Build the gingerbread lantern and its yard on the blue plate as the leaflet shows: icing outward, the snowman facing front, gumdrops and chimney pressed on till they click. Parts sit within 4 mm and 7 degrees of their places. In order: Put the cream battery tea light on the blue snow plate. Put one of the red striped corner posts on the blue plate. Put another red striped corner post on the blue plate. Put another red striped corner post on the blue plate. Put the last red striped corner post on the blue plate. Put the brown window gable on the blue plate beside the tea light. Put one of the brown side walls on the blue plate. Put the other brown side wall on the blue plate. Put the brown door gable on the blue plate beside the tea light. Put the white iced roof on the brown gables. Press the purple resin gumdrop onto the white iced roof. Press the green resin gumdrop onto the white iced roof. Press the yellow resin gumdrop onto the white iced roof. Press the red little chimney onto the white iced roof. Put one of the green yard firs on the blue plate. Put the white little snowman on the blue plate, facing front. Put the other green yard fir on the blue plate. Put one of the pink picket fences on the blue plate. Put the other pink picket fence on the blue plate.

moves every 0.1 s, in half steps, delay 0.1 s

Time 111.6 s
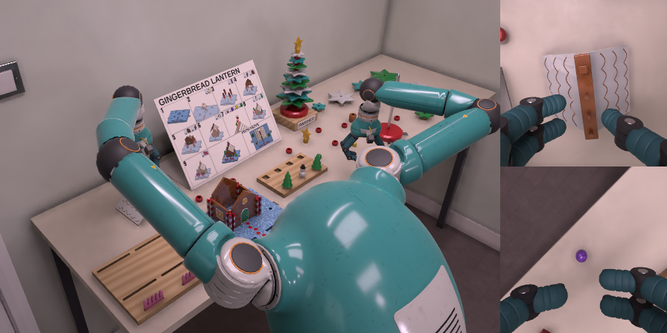C535 R586715562500600500400500496024t500479630i512520630m488520630e648654520 L422705526503600502426504433030t500524646i512477647m488477646e435641451

hold
hold
L496518501500494500500
L492534502500488500500
L494528501500490500500
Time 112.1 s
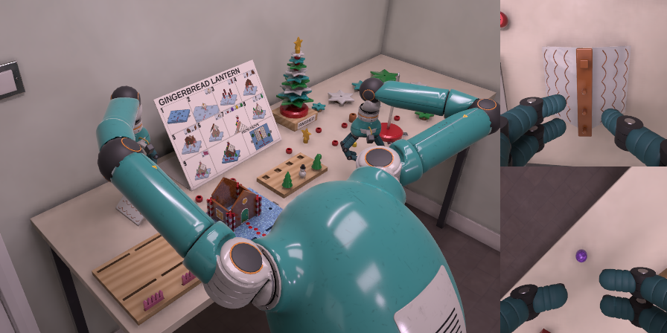C535 R586715562500600500400500496024t500479630i512520630m488520630e648654520 L422707526503600503430504429030t500524646i512477647m488477646e435643451

L498510500
hold
hold
L504520499
L506540501
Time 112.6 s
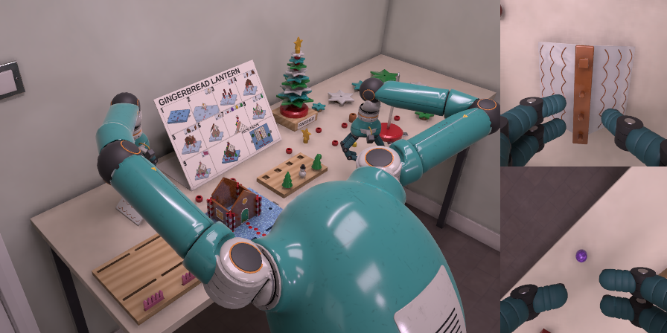C535 R586715562500600500400500496024t500479630i512520630m488520630e648654520 L422711526503600503432504427030t500524646i512477647m488477646e434644451

L504548499
L502542502
L500526500
hold
hold
